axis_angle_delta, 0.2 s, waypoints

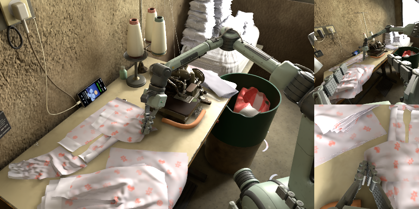R 614 -351 785, 34 31 -89, 54 -84 -8, 2. L 468 128 1018, 11 -99 -7, -99 -10 -6, 116. Camera 752 368 1536, -19 -74 -65, -97 24 1

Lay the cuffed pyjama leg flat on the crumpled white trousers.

right position: -2.0 1.6 0.2; rotation: 0.68 0.56 0.47 3.8; gripper: 0.0
left position: 0.0 0.0 0.0
